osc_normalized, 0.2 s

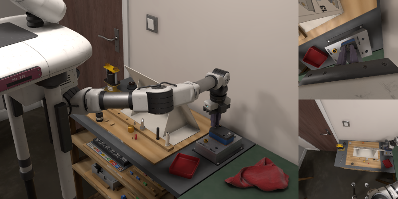R 779 -311 113, 0 0 -100, 97 -25 0, 11. Base. Camera -409 -1055 1018, 63 60 -50, 69 -72 0

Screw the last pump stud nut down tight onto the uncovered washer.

[0.003, 0.001, -0.002, 0.010, 0.008, -0.666, 0.99, 0.000, 0.000, 0.000]
